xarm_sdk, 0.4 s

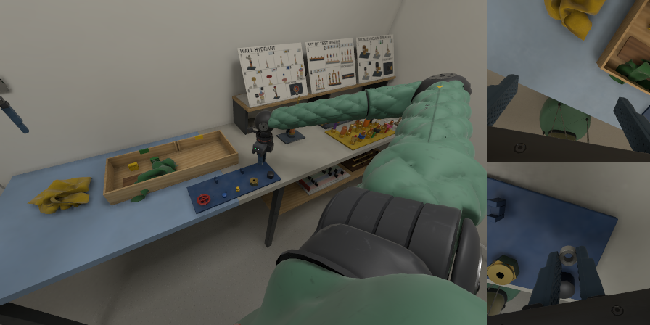R 552 -562 843, 0 0 -100, 27 -96 0, 19. L 857 159 1146, 0 0 -100, 0 -100 0, 110. Head -42 41. Camera 125 -58 1409, 56 -50 -66, -67 -74 0
right.set_servo_cartesian([551.7, -561.8, 843.2, -179.9, 0.0, 15.4])
right.set_gripper_position(145)
left.set_servo_cartesian([857.4, 159.5, 1145.9, -179.9, 0.1, 0.0])
left.set_gripper_position(850)
head.move(-42.0, 40.9)

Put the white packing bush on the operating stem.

right.set_servo_cartesian([564.1, -621.5, 900.1, -180.2, -0.1, 20.7])
right.set_gripper_position(0)
left.set_servo_cartesian([857.0, 158.5, 1146.8, -179.8, 0.1, 0.0])
